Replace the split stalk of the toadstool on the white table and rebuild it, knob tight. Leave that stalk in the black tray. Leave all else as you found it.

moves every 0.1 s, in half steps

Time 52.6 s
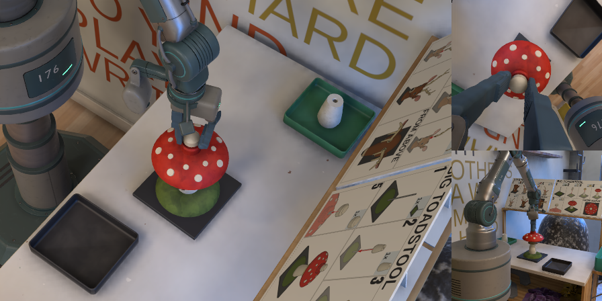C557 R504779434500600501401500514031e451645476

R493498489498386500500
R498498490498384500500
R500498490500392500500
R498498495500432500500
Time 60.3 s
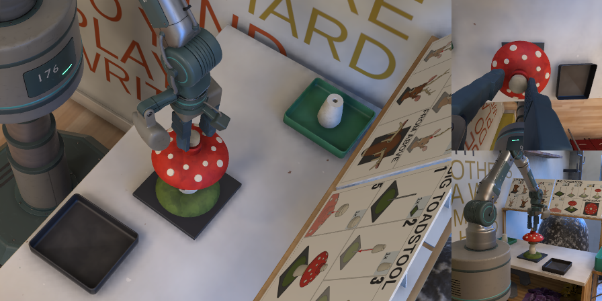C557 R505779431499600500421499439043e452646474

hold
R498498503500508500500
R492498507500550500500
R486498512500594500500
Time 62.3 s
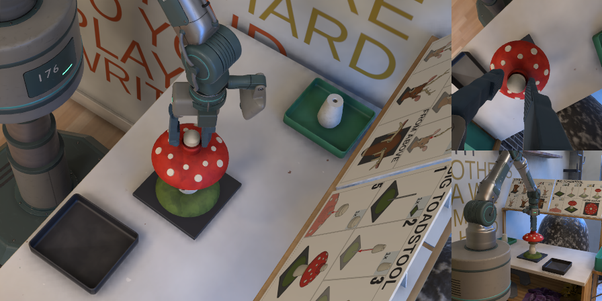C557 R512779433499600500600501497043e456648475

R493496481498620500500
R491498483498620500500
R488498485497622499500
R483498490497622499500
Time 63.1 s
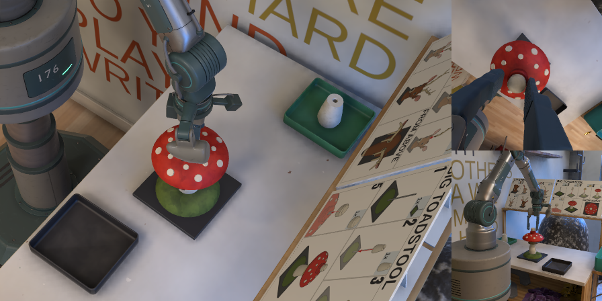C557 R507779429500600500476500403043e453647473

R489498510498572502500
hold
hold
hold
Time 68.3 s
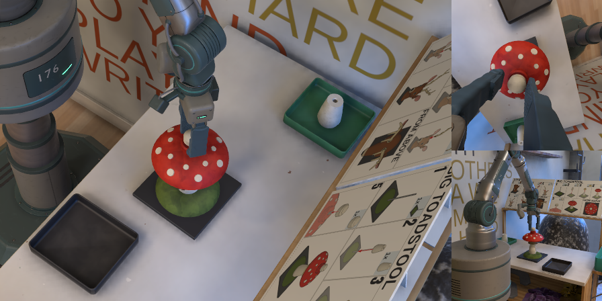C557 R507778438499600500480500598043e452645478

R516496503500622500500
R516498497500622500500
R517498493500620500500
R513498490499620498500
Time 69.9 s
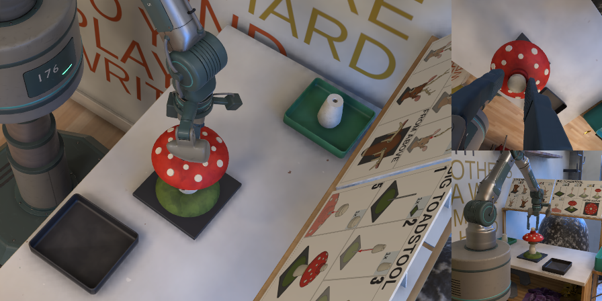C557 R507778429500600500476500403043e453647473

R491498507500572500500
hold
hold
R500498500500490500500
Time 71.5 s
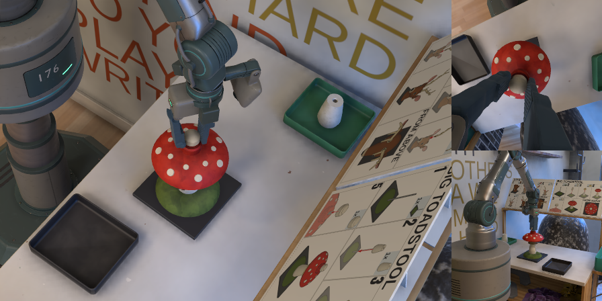C557 R511778435500600499590500544031e455647476

R487498512502380501500
R485498509502378501500
R483498506501378501500
R483498503501380502500
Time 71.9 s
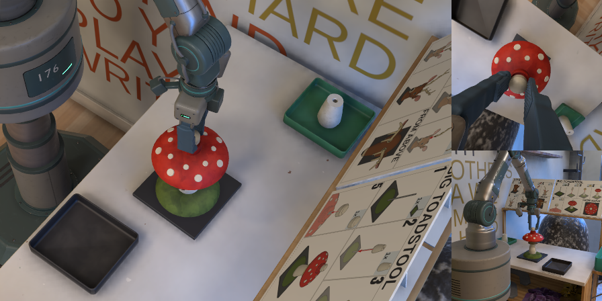C557 R509778437500600500521500598031e453645477

R481498500501380502500
R481498496500380502500
R483498492500380500500
R484498490500380500500
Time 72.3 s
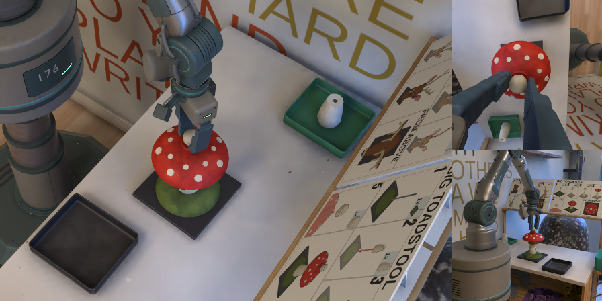C557 R505778437500600500437500578031e452644477

R487498487499378502500
R490498484499378501500
R495498484498380501500
R497498484498380501500
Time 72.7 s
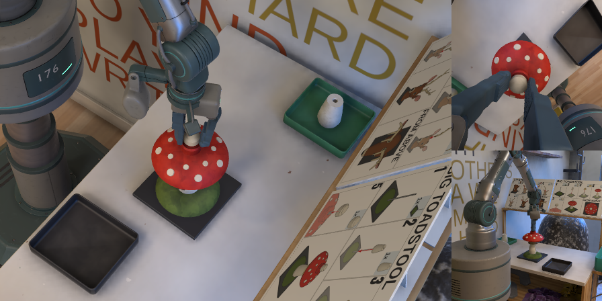C557 R504778434500600500400500500031e451645475

R500498484498380500500
R504498486498388500500
R503498492498428499500
hold
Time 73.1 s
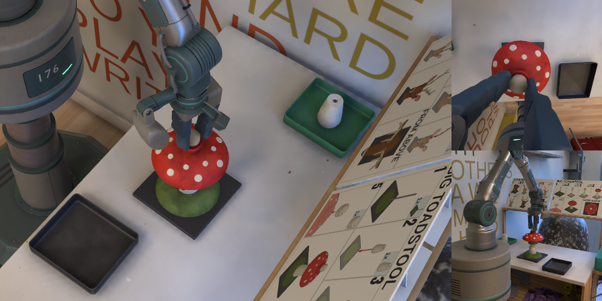C557 R505778431499600500421499439031e452646474

hold
R497498500500500500500
hold
hold
R497498500500500500511
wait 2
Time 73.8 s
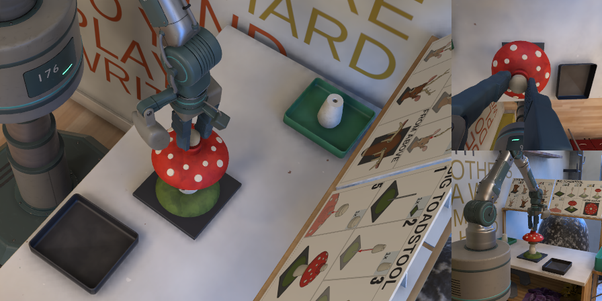C557 R505778431499600500421500439034e452646474

hold
R498496503500508500500
R492496507500550500500
R489498512500596500500
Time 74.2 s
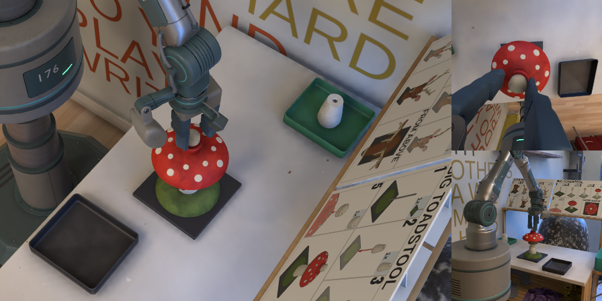C557 R504778431499600500413500451042e451645474

R489498517500618500500
R496498520500620500500
R503498520500620502500
R507498519498620502500
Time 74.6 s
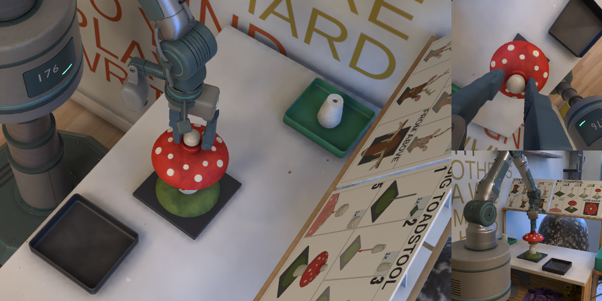C557 R503778435500600500407500536042e451644476

R511498517498622501500
R513496515500622500500
R515496511500620500500
R518498506500620500500
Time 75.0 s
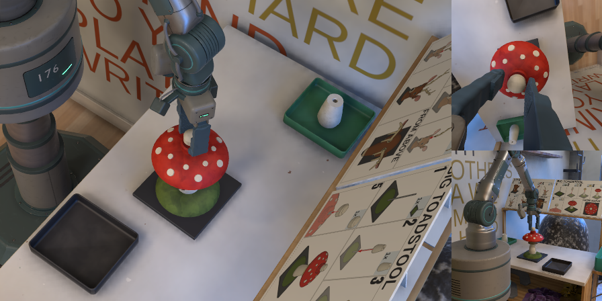C557 R506778438499600500470500595042e452644478

R518498502500622500500
R516498497500622498500
R515498494500620498500
R513498490500620500500
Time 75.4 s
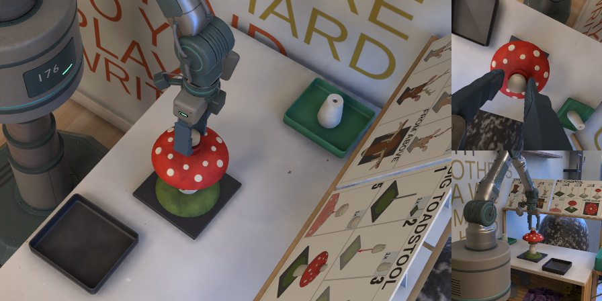C557 R510778437500600500556500583042e454646477

R511498488500620500500
R507498484500622500500
R501498482498622499500
R500496481498620499500
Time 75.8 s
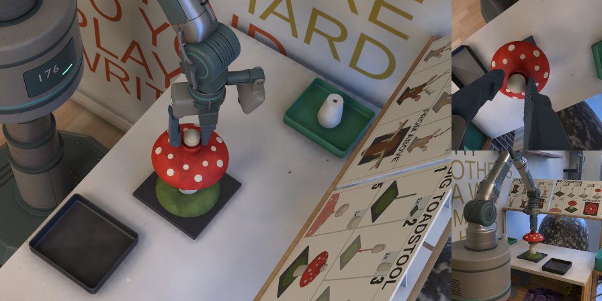C557 R512778434500600500600500508042e455648475

R495496482498620500500
R491498483500620500500
R486498486500620500500
R482496488498622501500
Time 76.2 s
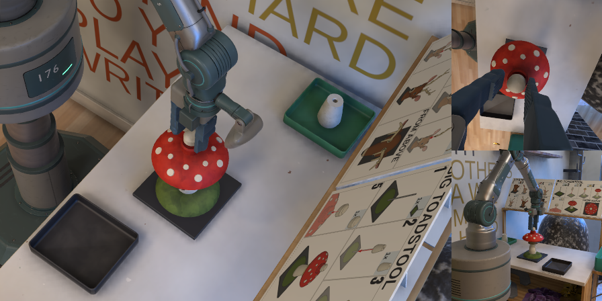C557 R511778430500600501569501428042e455648473

R481496491499622501500
R481498496499620502500
R482498505498620499500
R483498511498612500478
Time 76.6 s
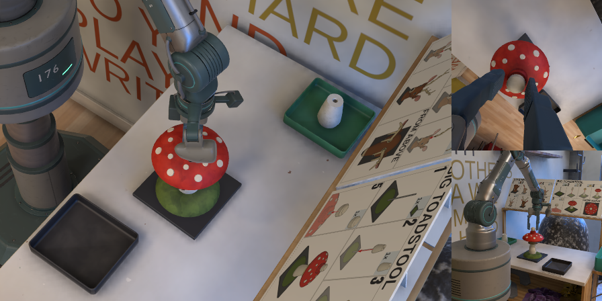C557 R507778429500600500486500401042e453647473

R487498510500572500500
hold
hold
hold
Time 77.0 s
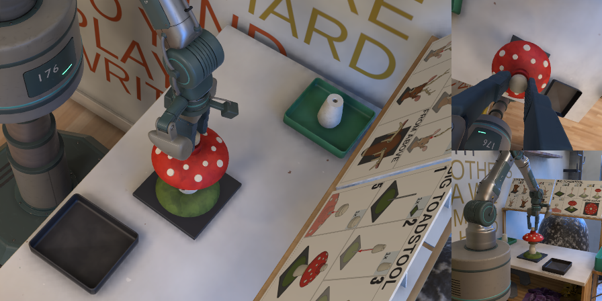C557 R506778430500600500456500410031e452646474

hold
R500496500500492500500
R505496497500454500500
R510496497500410500500
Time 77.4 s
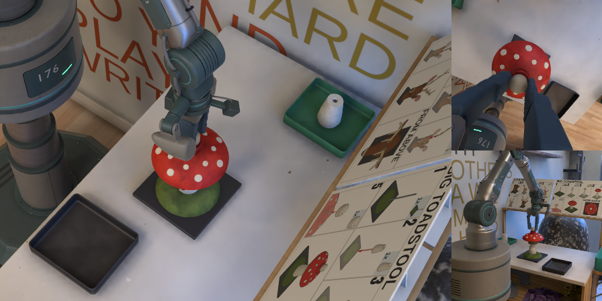C557 R506778430499600500468500405030e453647474

R513496500500390500500
R512496502502386500500
R512496505502386498500
R512496508501386498500
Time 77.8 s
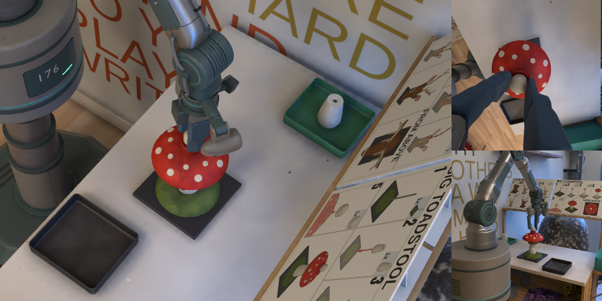C557 R509778430499600499549500413030e454647474

R509496512501388498500
R507496514503388500500
R504496515503386500500
R501496515502386499500
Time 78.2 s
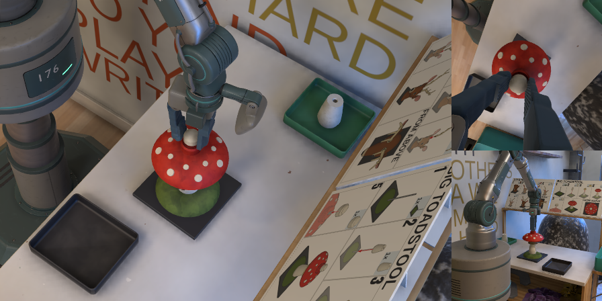C557 R511778433499600499597500478030e455647475

R495496515502388500500
R494496516502388500500
R491496515502386500500
R488498512502386501500
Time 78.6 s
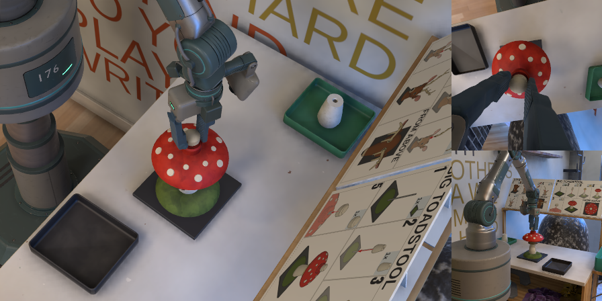C557 R511778436500600499582500558030e454646477

R486498510502386501500
R483498508501388501500
R481498504501388502500
R481498500501388502500
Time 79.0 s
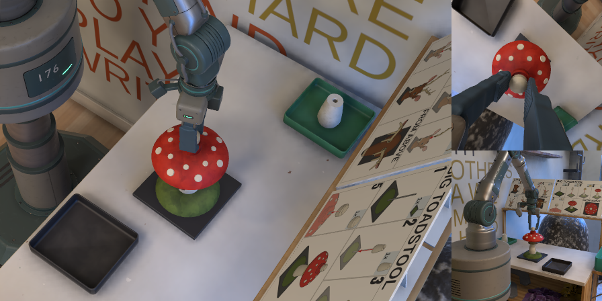C557 R508778437500600499512501599030e453645477

R482498498500386502500
R482498494500386500500
R484498491500388500500
R487498490499388502500
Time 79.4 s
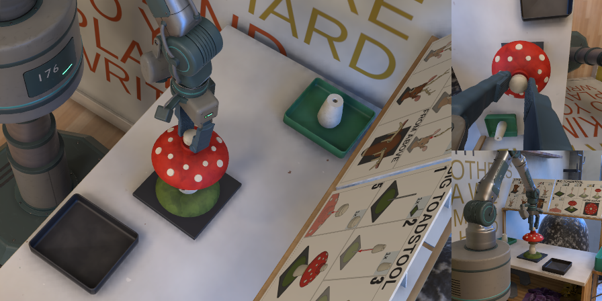C557 R505778436500600500434500575030e451644477

R489498488499386502500
R492496486500394500500
R494494492500434500500
R497490497
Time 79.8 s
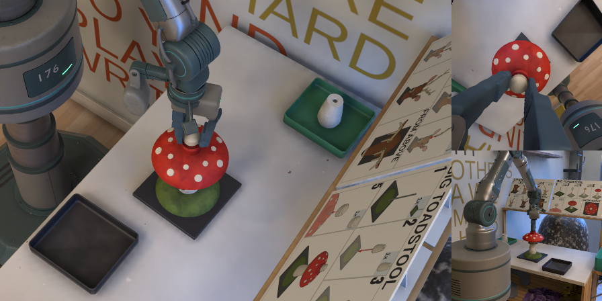C557 R504778434499600501401499514030e451645476

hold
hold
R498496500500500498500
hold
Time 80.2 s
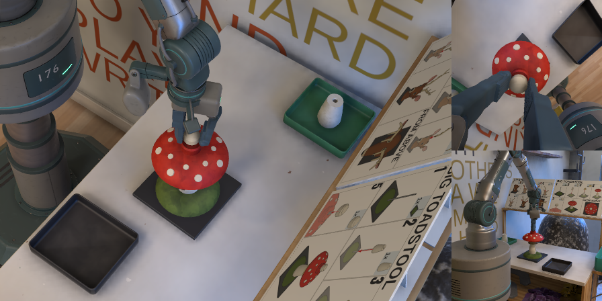C557 R504777434499600500401499513030e450644476

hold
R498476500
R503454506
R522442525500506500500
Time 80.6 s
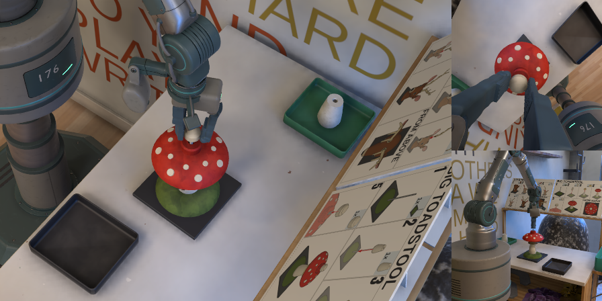C557 R504772434500600500401500513031e448642478

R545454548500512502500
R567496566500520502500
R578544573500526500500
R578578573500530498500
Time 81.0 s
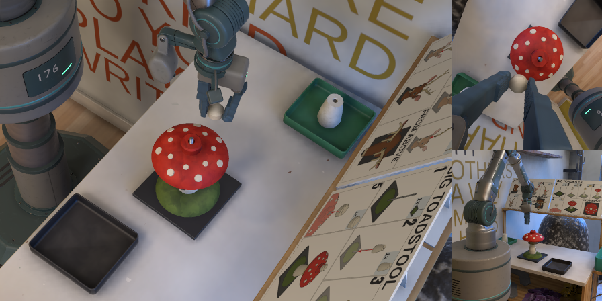C557 R517771446499600499404499526031e455644483

R571592567501532498500
R564600563501534497500
R559602558501536497500
R560604558499536498500
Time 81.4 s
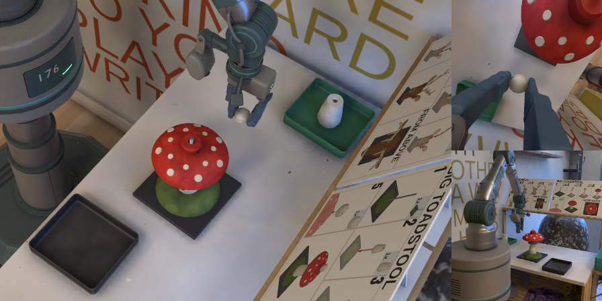C557 R532792460499600500413499550030e472656485

R558604557499534498500
R553602551501532497500
R544596542500528497500
R529586528500520497500
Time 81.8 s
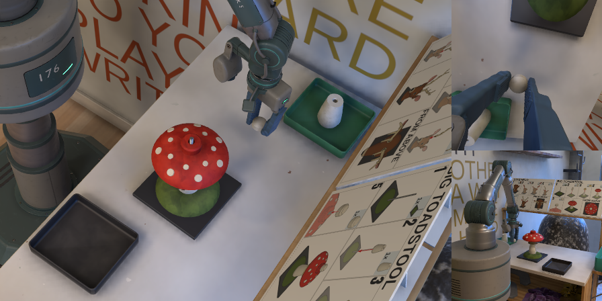C557 R543814471498600500427499568030e487673488

R515574516500510497500
R506554506
R499538501
R497524500
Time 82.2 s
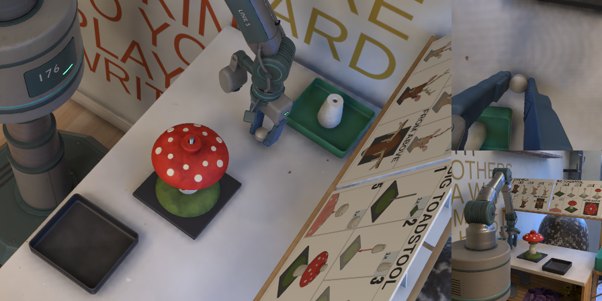C557 R546827473499600500430500572030e492683488

R497516500
R499506499
hold
hold
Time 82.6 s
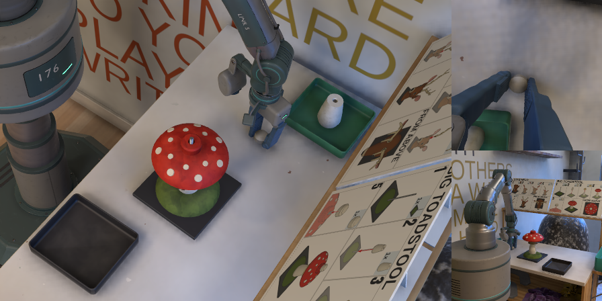C557 R545829473500600500430500571030e493685488

R497502500500502500520
hold
R497502500500500500500
hold
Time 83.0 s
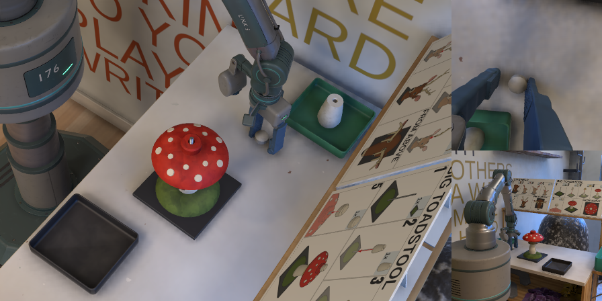C557 R546829473499600500430500572051e493685488

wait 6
R496498499
hold
hold
R494482500
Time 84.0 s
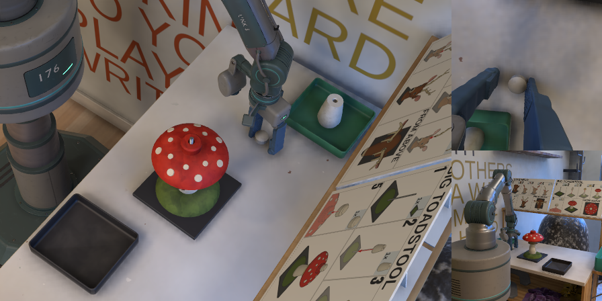C557 R545829473500600500430500572051e493685488

R492464503
R493438502500502497500
R490418499500506494510
R480400486497522486500
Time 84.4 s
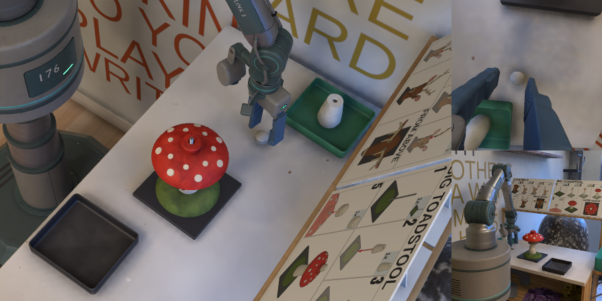C557 R544818473502600500432501573051e488675489

R466392475495538479500
R457386467496548471500
R455384467498554467500
R451386464499556465500
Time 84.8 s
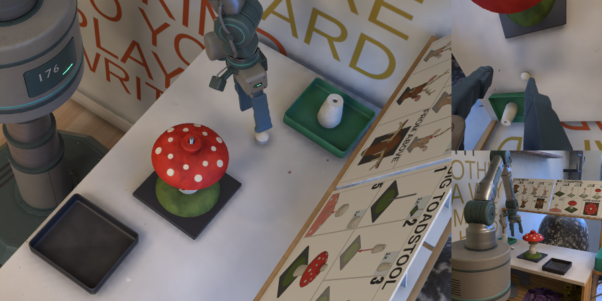C557 R537794467521598493461515591061e470653490

R449394461500556463500
R451418462502550467500
R456442465503542472500
R457456466503538474500
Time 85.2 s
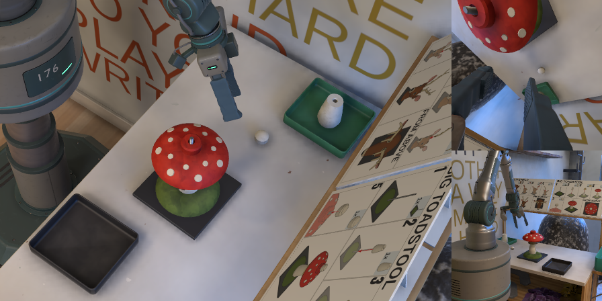C557 R527776459540590483501518598061e451639492

R449460461503540472500
R432468449504550464500
R422480443507554461500
R428496447506546466500
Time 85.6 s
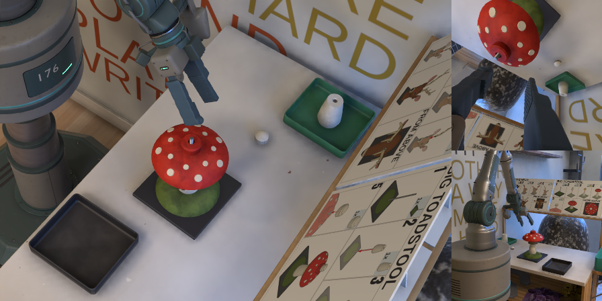C557 R514770450553579470539509592061e440634492

R444506459503536473500
R461510470500524482500
R475506482499514491500
R488504493499508496500
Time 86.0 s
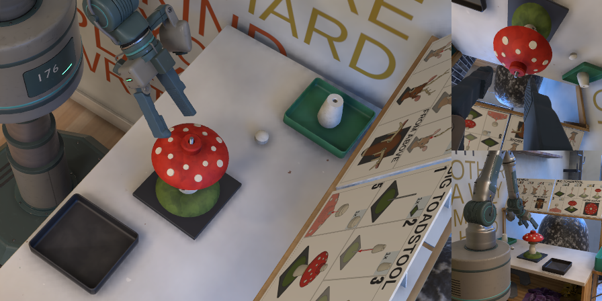C557 R505771443558572461556500583061e440635487

R497502499
hold
hold
hold
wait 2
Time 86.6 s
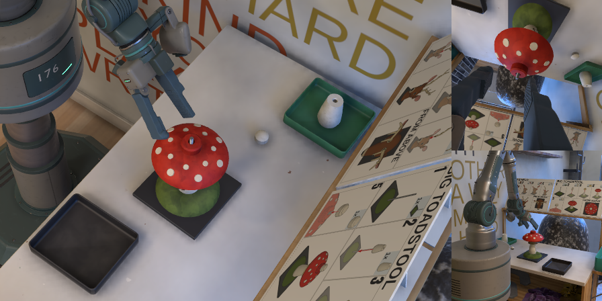C557 R505772442557571460557500582061e441635487

hold
hold
hold
R500498503
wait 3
R508508494
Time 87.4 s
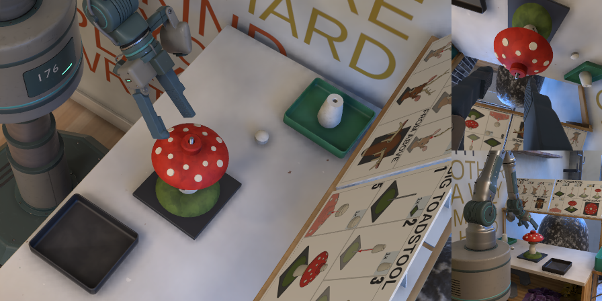C557 R506772443557571460557500582061e441635487

R519518489499500498500
R526526484
R523526484499500498500
R518524484
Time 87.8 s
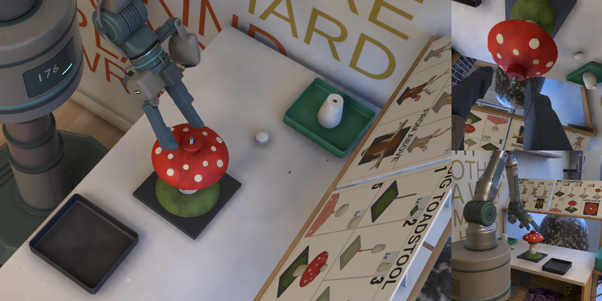C557 R511777439558571460557500582061e448640483

R514520485
R509514489
R504506492
R499500496
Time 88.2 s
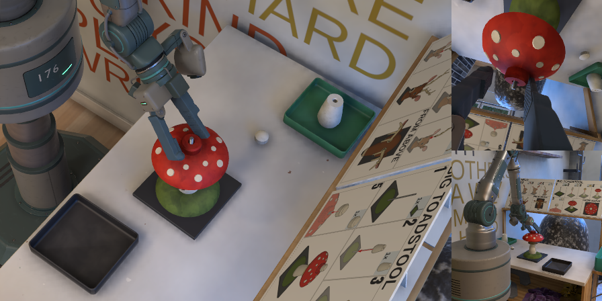C557 R513781437558571460557500582061e452643479

R497498500
hold
R498498501500500500475
hold
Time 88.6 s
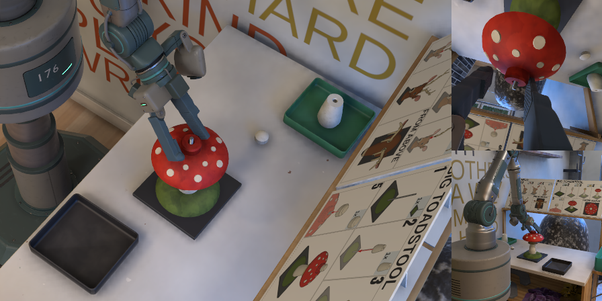C557 R513781436558571460557500582057e452644479

hold
hold
hold
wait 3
R498476501
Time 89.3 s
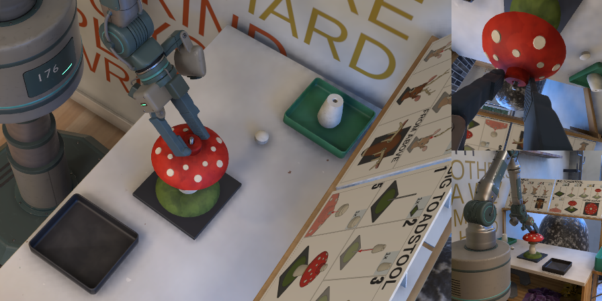C557 R513781436558571460557500582042e452644479

R497452502499502498500
R497424502
R497408502
R503400500500498500500
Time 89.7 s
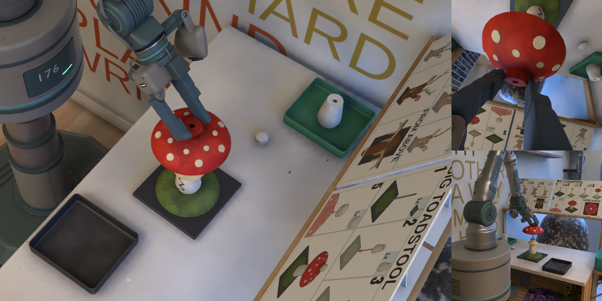C557 R513764437558570459558500582042e441635487

R514406502500496500500
R552434504500492500500
R593466507500488500500
R617506507500488500500
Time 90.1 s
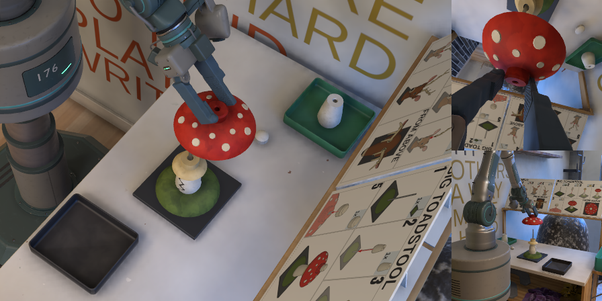C557 R527753437560571463553500585042e436632493

R620536508499488498500
R610564510499488498500
R597582510499488498500
R583596509499490498500
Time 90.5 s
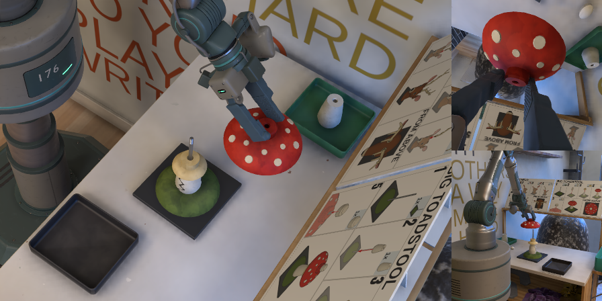C557 R550769439563571468546500589042e456643486

R572606507499492498500
R566612506500494500500
R561612506500494500500
R553608503
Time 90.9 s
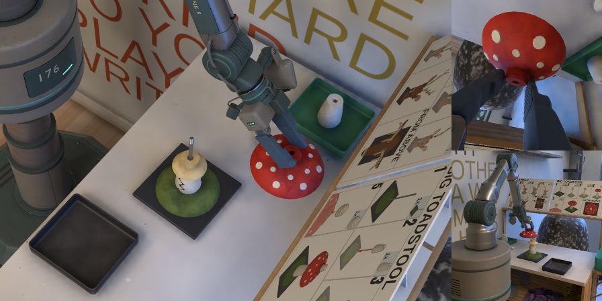C557 R565793440564571471541500591042e475662480

R542600505499496498500
R528586503
R513572501
R502554499
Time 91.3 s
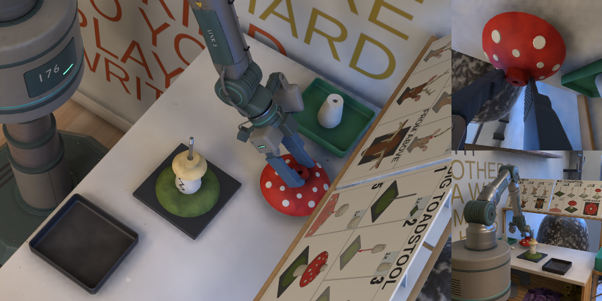C557 R571811441564571471540500592042e486679477

R496536500
R496522500
R496516500
hold
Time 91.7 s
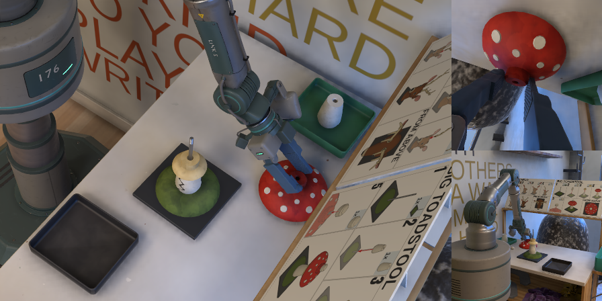C557 R570816441565571471540500592042e488684476

hold
R497502499500500500519
hold
hold
hold
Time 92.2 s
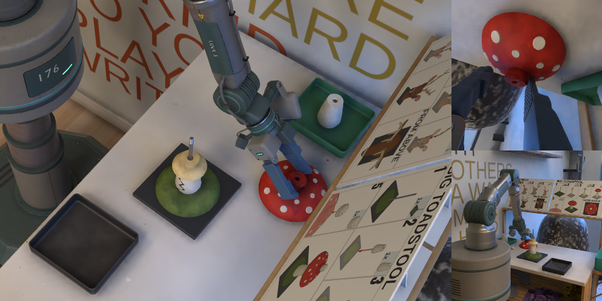C557 R570816441565571471540500592061e488684476

hold
hold
R488488508
R476472515501498502500
R460450523
